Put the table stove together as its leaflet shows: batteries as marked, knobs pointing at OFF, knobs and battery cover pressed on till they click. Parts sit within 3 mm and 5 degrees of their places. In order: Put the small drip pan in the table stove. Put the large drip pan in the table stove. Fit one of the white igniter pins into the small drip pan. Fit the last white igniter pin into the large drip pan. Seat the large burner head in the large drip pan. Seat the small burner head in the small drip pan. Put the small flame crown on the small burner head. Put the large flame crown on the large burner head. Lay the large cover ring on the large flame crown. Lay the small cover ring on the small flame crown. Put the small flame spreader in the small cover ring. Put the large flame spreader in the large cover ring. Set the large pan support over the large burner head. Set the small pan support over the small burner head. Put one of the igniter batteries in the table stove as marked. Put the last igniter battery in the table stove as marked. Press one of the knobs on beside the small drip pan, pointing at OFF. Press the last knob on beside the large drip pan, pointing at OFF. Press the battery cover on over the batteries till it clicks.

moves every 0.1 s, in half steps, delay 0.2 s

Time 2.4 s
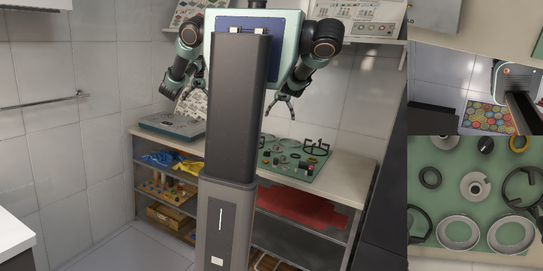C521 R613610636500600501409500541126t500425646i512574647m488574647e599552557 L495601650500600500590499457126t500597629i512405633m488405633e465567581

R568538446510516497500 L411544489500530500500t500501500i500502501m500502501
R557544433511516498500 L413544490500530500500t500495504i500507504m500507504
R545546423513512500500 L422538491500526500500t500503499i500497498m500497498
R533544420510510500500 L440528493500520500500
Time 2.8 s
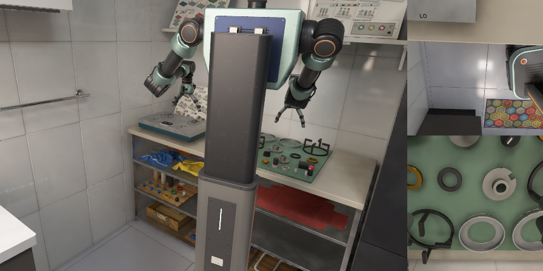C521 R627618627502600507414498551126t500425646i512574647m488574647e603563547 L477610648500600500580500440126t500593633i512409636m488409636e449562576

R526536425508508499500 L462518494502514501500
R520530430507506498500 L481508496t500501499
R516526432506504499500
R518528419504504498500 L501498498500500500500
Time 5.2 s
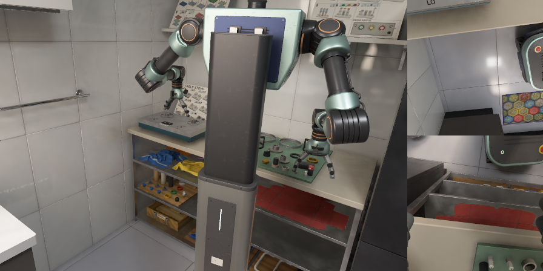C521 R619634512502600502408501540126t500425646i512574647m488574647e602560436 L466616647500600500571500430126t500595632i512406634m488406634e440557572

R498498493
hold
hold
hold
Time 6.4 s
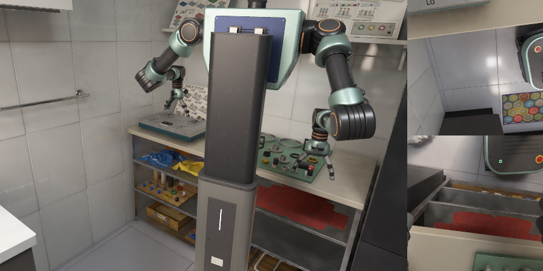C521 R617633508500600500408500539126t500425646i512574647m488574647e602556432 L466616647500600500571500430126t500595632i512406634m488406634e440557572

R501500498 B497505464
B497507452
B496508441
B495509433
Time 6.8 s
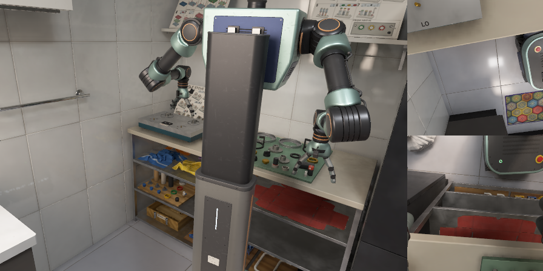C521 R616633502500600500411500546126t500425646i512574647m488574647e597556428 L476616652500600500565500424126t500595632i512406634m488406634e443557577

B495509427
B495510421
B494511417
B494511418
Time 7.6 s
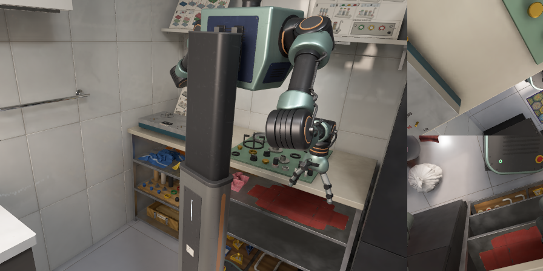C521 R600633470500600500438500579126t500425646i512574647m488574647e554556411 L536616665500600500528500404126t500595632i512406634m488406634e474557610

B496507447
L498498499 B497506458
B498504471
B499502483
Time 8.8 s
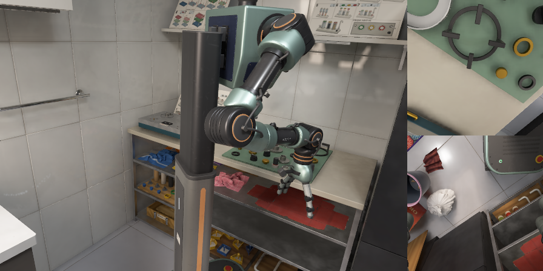C521 R581633453500600500467500594126t500425646i512574647m488574647e518556412 L582616659500600500496500400126t500595632i512406634m488406634e507557627

B502516422
B502516420
B502517418
B501516421
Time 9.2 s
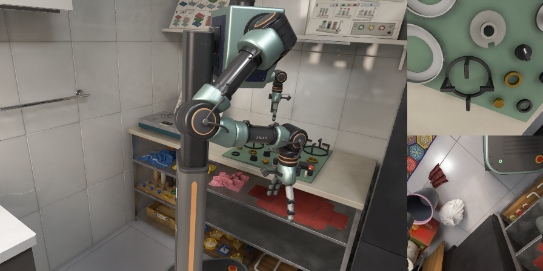C521 R567633449500600500488500599126t500425646i512574647m488574647e497556421 L612616649500600500475500403126t500595632i512406634m488406634e530557633

B501516423
B501515429
B501513439
B501511448
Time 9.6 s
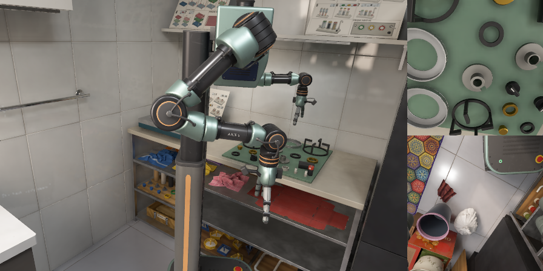C521 R554633447500600500508500600126t500425646i512574647m488574647e477556436 L638616634500600500456500410126t500595632i512406634m488406634e558557635

B501509458
B500506470
B500503483
hold
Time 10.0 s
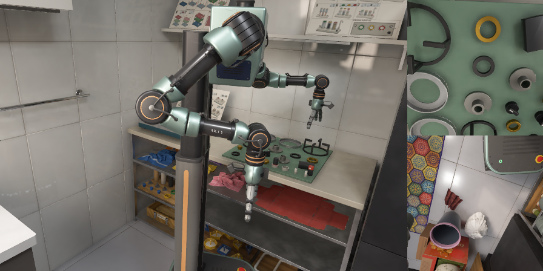C521 R543633447500600500524500597126t500425646i512574647m488574647e466556449 L656616619500600500442500419126t500595632i512406634m488406634e577557632

hold
hold
hold
hold
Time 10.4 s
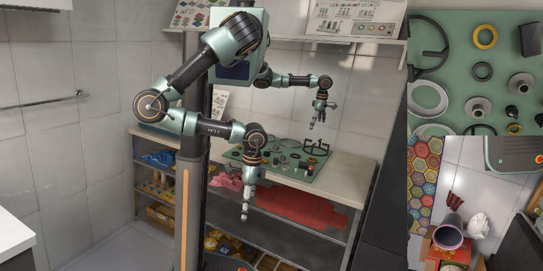C521 R541633447500600500526500597126t500425646i512574647m488574647e464556451 L658616616500600500440500420126t500595632i512406634m488406634e580557631

R498502499 L498502499
R498516499e500516500 L498514499e500516500
R498532499e500534500 L498532499e500534500
R498546499e500546503 L498546499e500546500
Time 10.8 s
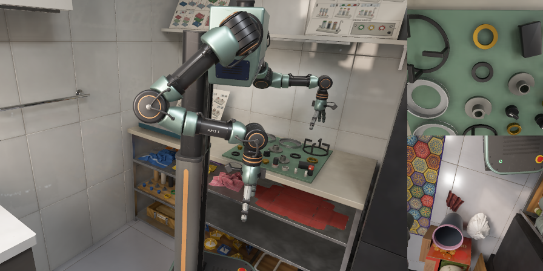C521 R541634447500600500526500597126t500425646i512574647m488574647e464556451 L658616616500600500440500420126t500595632i512406634m488406634e580557631

R498550499e501548506 L498550499e500548497
R500548500e501544506 L498544499e500544497
R497538500e498542499 L498536499e500540503
R497520500e498528493 L498518499e501526506
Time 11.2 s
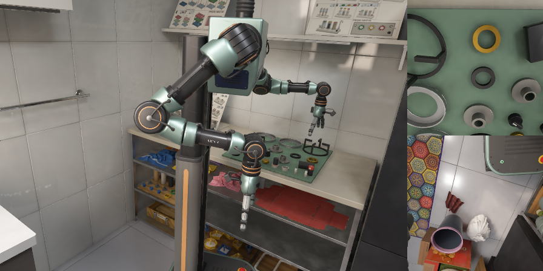C521 R541643447500600500526500597126t500425646i512574647m488574647e464564452 L658626616500600500440500420126t500595632i512406634m488406634e580565631

hold
hold
hold
hold
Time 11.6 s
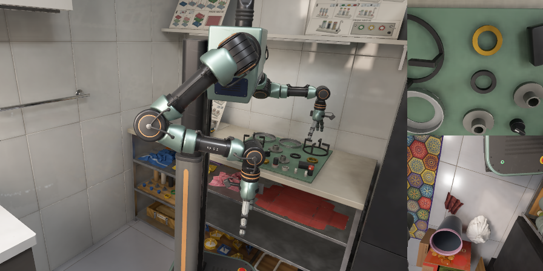C521 R541647448500600500526500597126t500425646i512574647m488574647e464570451 L658629616500600500440500420126t500595632i512406634m488406634e580571632

L495502514500504500500
L490506533500512500500
L483512560500520500500
L479516582500526500500
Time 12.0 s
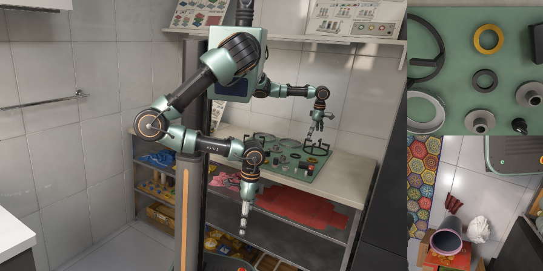C521 R541647447500600500526500597126t500425646i512574647m488574647e464570451 L658630617500600500439500421126t500595632i512406634m488406634e580570632

L475520596500532500500
L474520605500536500500
L473520607500536500500
L474520605500536500500
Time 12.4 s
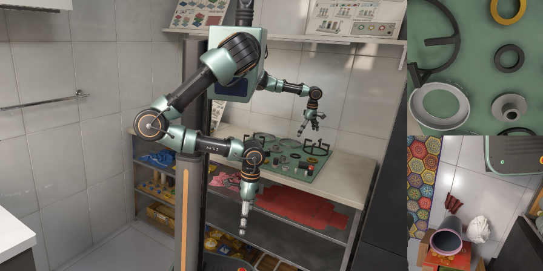C521 R541647448500600500526500597126t500425646i512574647m488574647e464570451 L653634635500600500424500435126t500595632i512406634m488406634e576561640

R500500497 L471522606500536500500
L475524601501534498500
L477530590501530498500
L482540571500526500500
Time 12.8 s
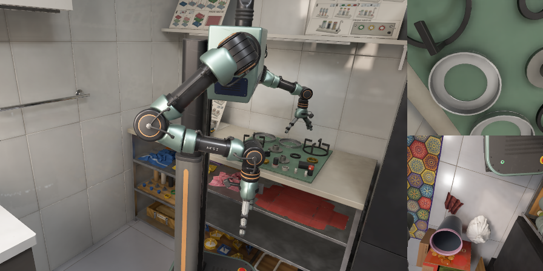C521 R541647447500600500526500597126t500425646i512574647m488574647e464570451 L648639657500600500410499456126t500595632i512406634m488406634e575554646

L488558543500516500500
L495570516
L500562500503502500500
L501546496
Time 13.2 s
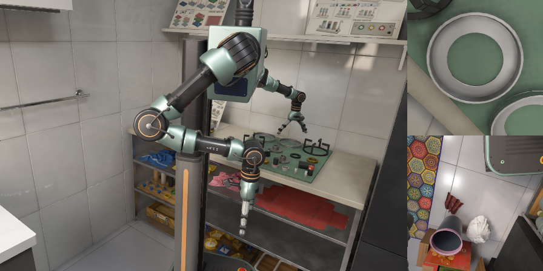C521 R541647448500600500526500597126t500425646i512574647m488574647e464570451 L645647670500600499405500470126t500595632i512406634m488406634e577558642

L500522497
hold
hold
hold
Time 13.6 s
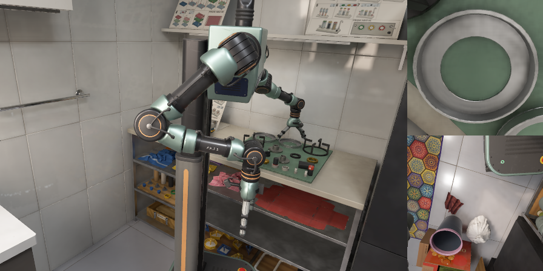C521 R541647447500600500526500597126t500425646i512574647m488574647e464570451 L645657670500600500404500471126t500595632i512406634m488406634e582565635

hold
hold
L500498497
hold
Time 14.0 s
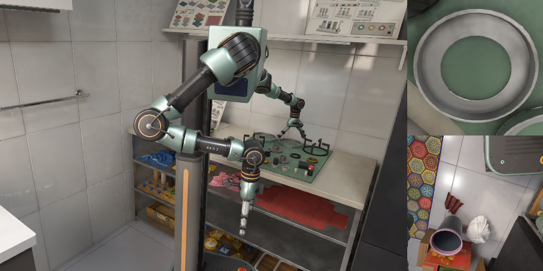C521 R541647447500600500526500597126t500425646i512574647m488574647e464570451 L645657670500600500404500471126t500595632i512406634m488406634e582565635

L500496497
hold
hold
L497514498t500496503i500503502m500503502
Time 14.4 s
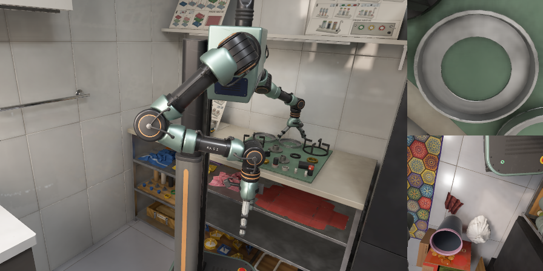C521 R541647447500600500526500597126t500425646i512574647m488574647e464570451 L645657670500600500404500471126t500595632i512406634m488406634e582565635

L496526499t500488509i500511508m500511508
L497526498
L498516499t500489508i500511507m500511507
L498508499t500488507i500514507m500514507
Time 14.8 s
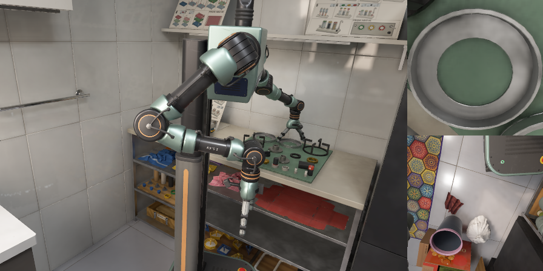C521 R541647447500600500526500597126t500425646i512574647m488574647e464570451 L645661670500600500404500471126t500589637i512411638m488411638e584566634

Lt500488505i500513505m500513505
L498498499t500499500i500503501m500503501
Lt500496501i500503501m500504501
Lt500490504i500507503m500507503
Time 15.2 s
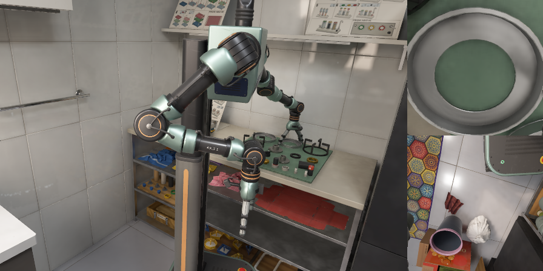C521 R541647447500600500526500597126t500425646i512574647m488574647e464570451 L645662670500600500404500471126t500579643i512423644m488423644e586567632

Lt500488505i500508504m500508504
Lt500487505i500509504m500510504
Lt500487505i500510504m500511504
Lt500487505i500511504m500511504
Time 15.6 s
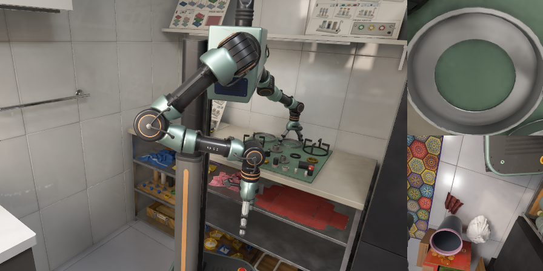C521 R541647447500600500526500597126t500425646i512574647m488574647e464570451 L645662670500600500404500471126t500578643i512423645m488423644e586567632

hold
Lt500486505
L498494499
L498486499
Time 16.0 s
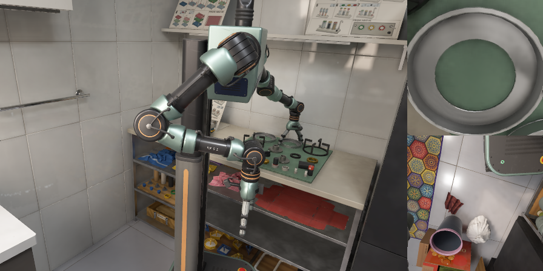C521 R541647447500600500526500597126t500425646i512574647m488574647e464570451 L645662670500600500404500471126t500578643i512423645m488423645e586567632

L500460500
L497434500
L496414499
L494410498
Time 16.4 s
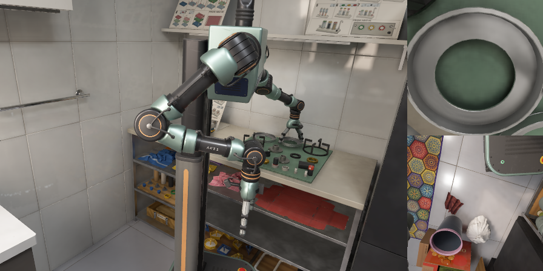C521 R541647447500600500526500597126t500425646i512574647m488574647e464570451 L645659670500600500404500471126t500578644i512423645m488423645e583566634

L495418496
L498430496
L498450496
L500464497
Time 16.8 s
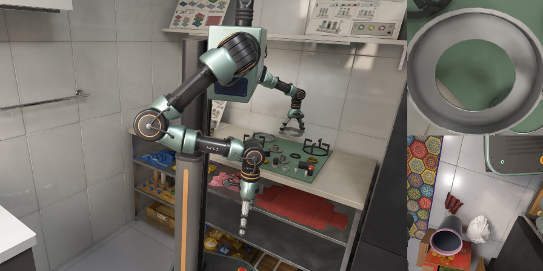C521 R541647447500600500526500597126t500425646i512574647m488574647e464570451 L644641670500600500404500471126t500578644i512423645m488423645e575554645

hold
L498490499
hold
hold
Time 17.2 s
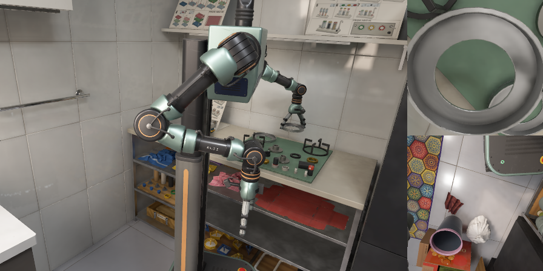C521 R541647447500600500526500597126t500425646i512574647m488574647e464570451 L644636670500600500404500471126t500578644i512423645m488423645e574546649

hold
B496500507
B490500519
B482500533
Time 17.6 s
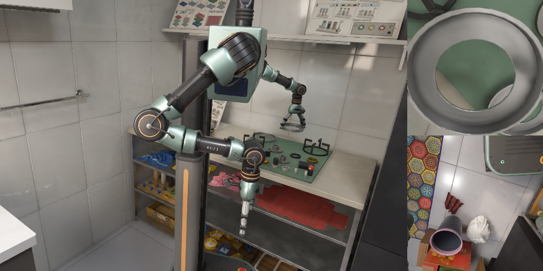C521 R541647447500600500526500597126t500425646i512574647m488574647e464570451 L644635670500600500404500471126t500578644i512423645m488423645e574545650

B475500546
B468500557
B464499566
B460498574
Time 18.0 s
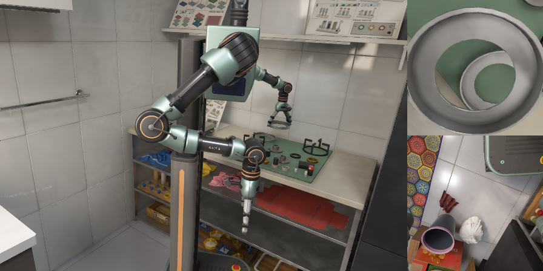C521 R542647452500600500516500599126t500425646i512574647m488574647e464570448 L621636684500600500408500461126t500578644i512423645m488423645e557545655

B459498577
Lt500486505i500509504m500510504 B457498579
B457498580
B459499576
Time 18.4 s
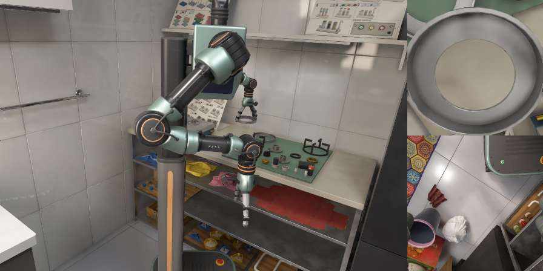C521 R540647460500600500495500600126t500425646i512574647m488574647e465570440 L569635704500600500418500443126t500578644i512423645m488423645e515545662

B464499568
B468499560
B474499549
B481500536
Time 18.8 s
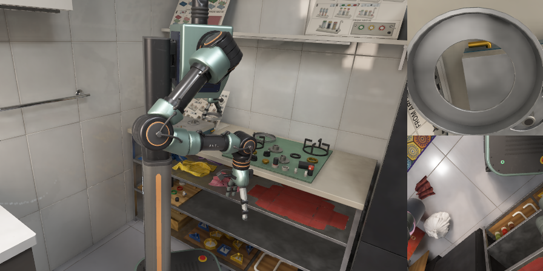C521 R536647468501600500474500597126t500425646i512574647m488574647e468570433 L515636713500600500432500427126t500578644i512423645m488423645e469545661

B489500522
hold
hold
hold
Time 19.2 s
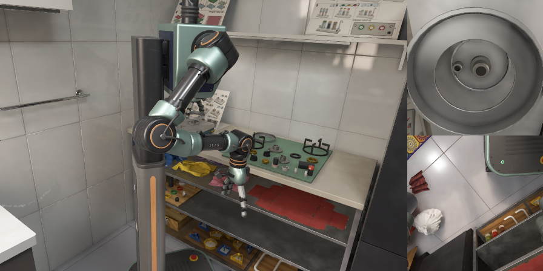C521 R534647471501600500466500594126t500425646i512574647m488574647e470570430 L490635712500600500439500421126t500578644i512423645m488423645e446545656

hold
hold
hold
L496496495500504500500
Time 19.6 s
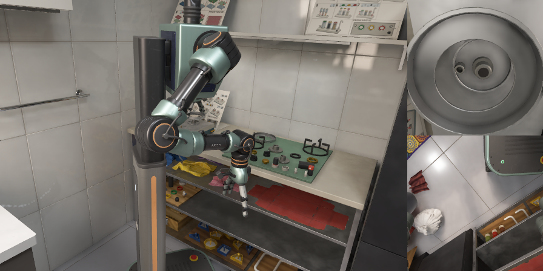C521 R535647472500600500466500594126t500425646i512574647m488574647e470570430 L492636713500600500439500421126t500578644i512423645m488423645e446545656

L496498495500508500500
L495502494500512500500
L493508492500514500500
L493518492500514500500
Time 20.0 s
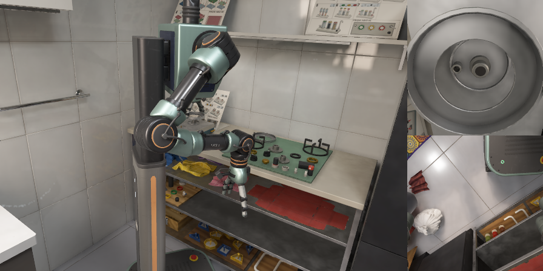C521 R535647472500600500466500594126t500425646i512574647m488574647e470570430 L491636712500600500436500423126t500578644i512423645m488423645e445545656

L493528492500510500500
L498528493501506498500
L500522497
hold
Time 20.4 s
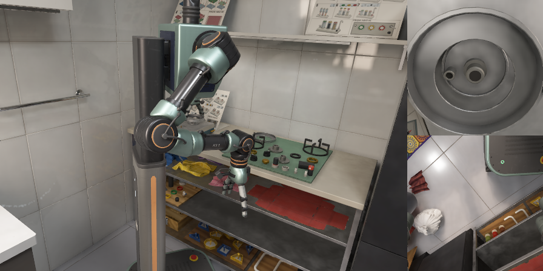C521 R535647472500600500466500594126t500425646i512574647m488574647e470570430 L489641711500600499430500429126t500578644i512423645m488423645e445548655

hold
L498496499
hold
hold
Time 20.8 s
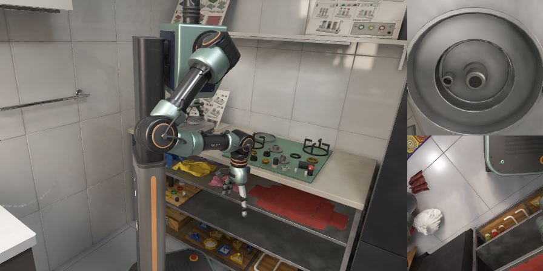C521 R535647472500600500466500594126t500425646i512574647m488574647e470570430 L490643711501600500429500430126t500578644i512423645m488423645e446551653

hold
L502498497
L502500497
L501500496t500485505i500509503
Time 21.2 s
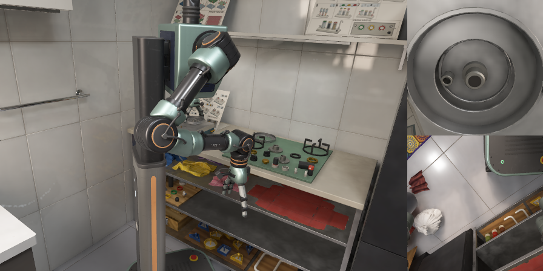C521 R535647472500600500466500594126t500425646i512574647m488574647e470570430 L489643711501600500429500430126t500578644i512423645m488423645e446551653

hold
hold
hold
L501498498
